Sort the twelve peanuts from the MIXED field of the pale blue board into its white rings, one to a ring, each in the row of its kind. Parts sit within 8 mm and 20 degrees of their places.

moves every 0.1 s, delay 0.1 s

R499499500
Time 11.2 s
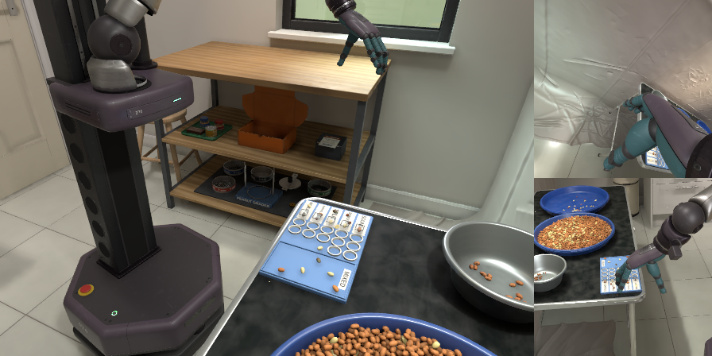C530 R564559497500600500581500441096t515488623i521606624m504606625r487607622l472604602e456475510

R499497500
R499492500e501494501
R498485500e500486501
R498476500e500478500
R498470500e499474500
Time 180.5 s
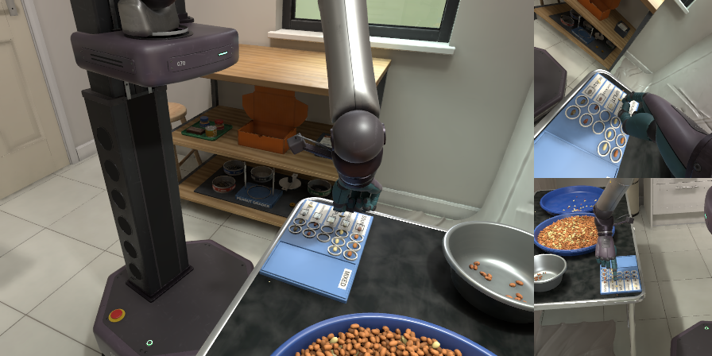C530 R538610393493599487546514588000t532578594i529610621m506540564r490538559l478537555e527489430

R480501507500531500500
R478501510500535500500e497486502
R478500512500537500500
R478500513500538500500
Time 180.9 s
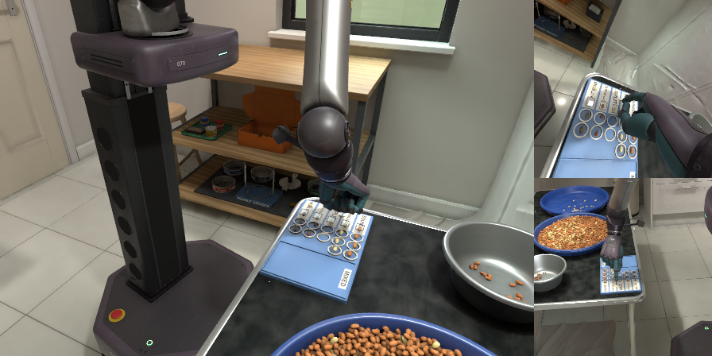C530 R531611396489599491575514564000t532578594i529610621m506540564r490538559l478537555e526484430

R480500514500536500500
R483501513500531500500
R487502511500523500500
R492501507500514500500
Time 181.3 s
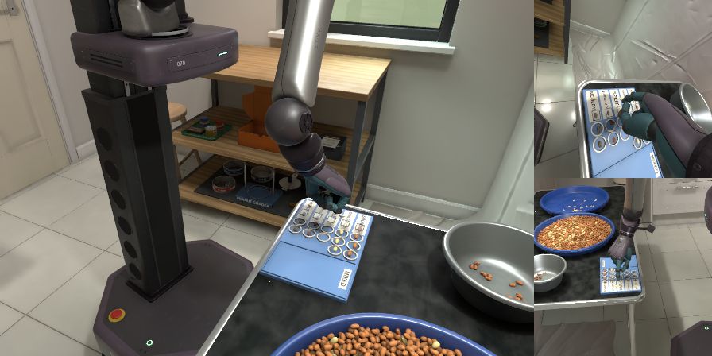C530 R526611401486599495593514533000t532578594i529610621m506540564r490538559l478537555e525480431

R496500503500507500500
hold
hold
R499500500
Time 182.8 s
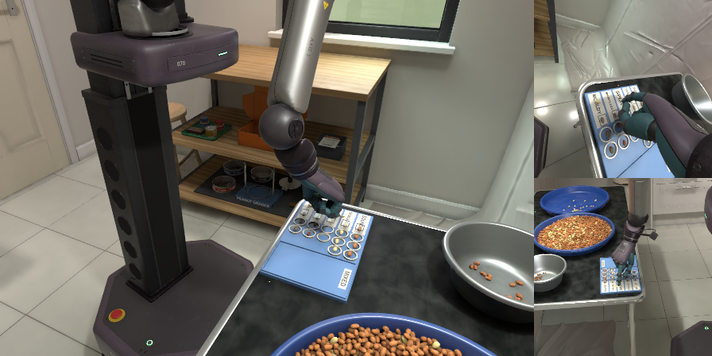C530 R526616403486599496595515527000t532578594i529610621m506540564r490538559l478537555e526483431

R501503501502500493500
R501504501502500492500
R502503500502500492500e500511490
R503502501
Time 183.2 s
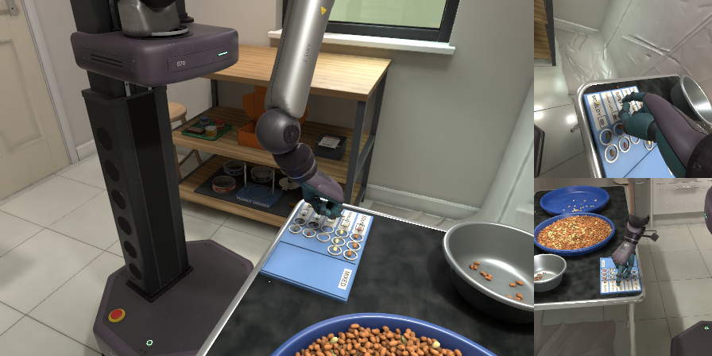C530 R527617403492600498596508527000t532578594i529609621m506540564r490538559l478537555e525486428

R504501501
R504500502
R504500501
R502499501
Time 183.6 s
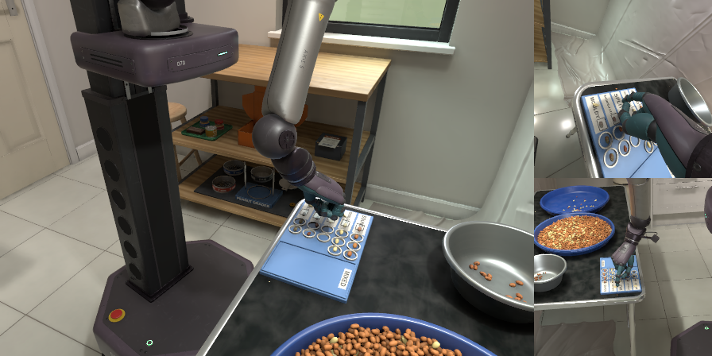C530 R528617404495600499596505527000t532578594i529609621m506540564r490538559l478537555e526487428

R500498500
R498492500499500501500
R497486499499500503500
R498481497498500507500
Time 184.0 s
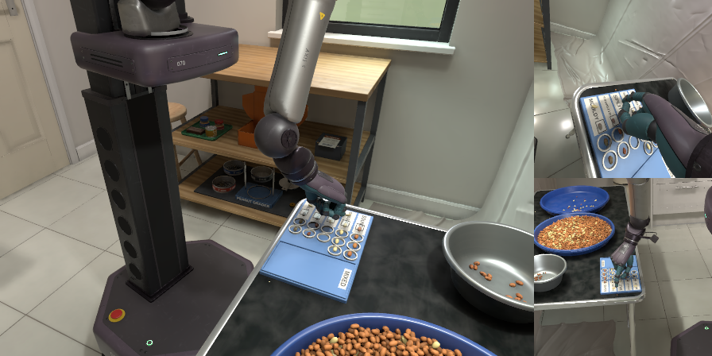C530 R529617404495600499596505527000t532578594i529609621m506540564r490538559l478537555e526486428

R499480495498500509500
R500485495498500507500
hold
hold
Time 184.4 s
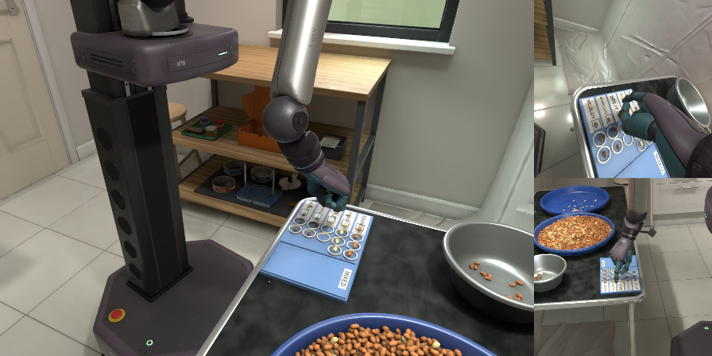C530 R528611403487599496595513527000t532578594i529609621m506540564r490538559l478537555e525479432

hold
hold
R499499500
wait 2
Rt500498503i499500501
Rt499484516i495499502m500501501
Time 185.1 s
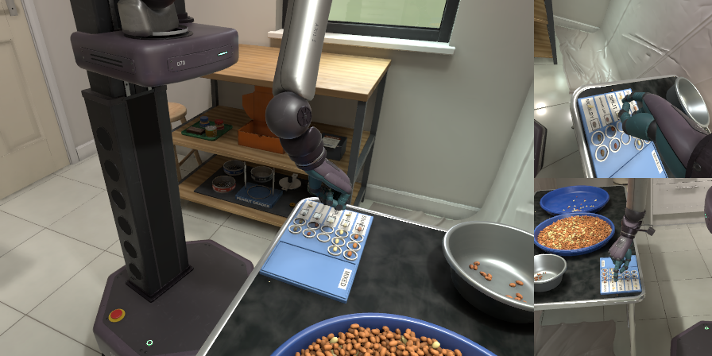C530 R528610402486599496595514527000t532578594i529610621m506540564r490538559l478537555e524478433

Rt494453531i491498502m500501505r500500502l500500501
Rt488426527i489496502m501502507r500500503l501501502
Rt486434514m501501506r500502506l501501503
Rt488453499i495497501m500502505
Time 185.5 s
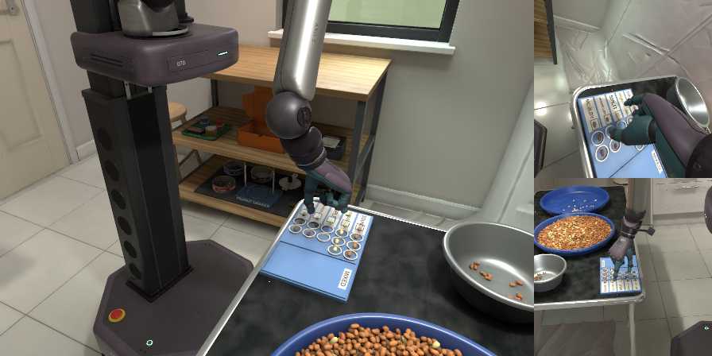C530 R528610402486599496595514527048t522511628i517607623m506542571r490538562l479538557e524478433

Rt493477495i498499500m500502504
Rt497489497l500500501
Rr500501501
R498494501t500514501i500489502l500501502
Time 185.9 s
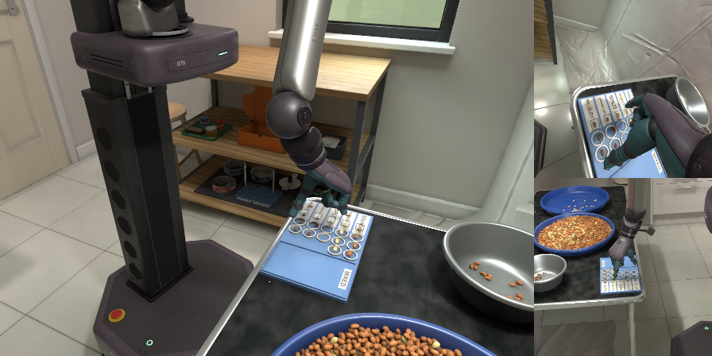C530 R528610402486599496595514527071t515488623i515606624m506544574r490540565l478538558e524478433

R498485502500499500500t500512501i500482498
R498482504500498499500t500512500i500484496
R499488505500497498500t500508496i500487487
R498497507501497498500t500511489i501488485
